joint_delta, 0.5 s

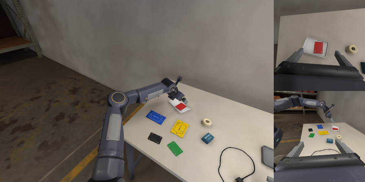R joints 18 36 -4 86 54 80 46, 525 -181 215, 12 94 -31, 99 -8 13, 110. L joints 35 65 62 58 103 -45 5, 759 294 128, 65 -15 -74, -22 -98 0, 110. Torso joints 428. Camera 39 57 716, 60 52 -60, 66 -75 0

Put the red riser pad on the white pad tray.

done
